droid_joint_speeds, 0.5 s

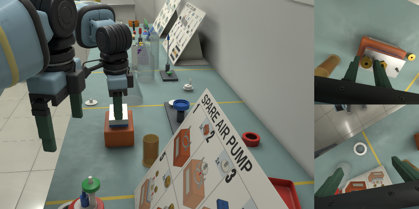R joints 151 1 -87 77 -63 99 -101, 456 63 208, 0 0 -100, 0 100 0, 110. L joints -5 129 43 107 118 -79 61, 485 319 107, 0 0 -100, -36 93 0, 31. Torso joints 320. Base. Camera 695 -375 494, -13 88 -45, 99 15 2

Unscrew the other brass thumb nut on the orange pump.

[0.01, 0.00, 0.00, 0.00, 0.00, 0.00, 0.00, 0.00, -0.18, -0.10, 0.26, -0.01, -0.10, -0.15, -1.96, 0.72, -0.003, 0.000, 0.000, 0.000]
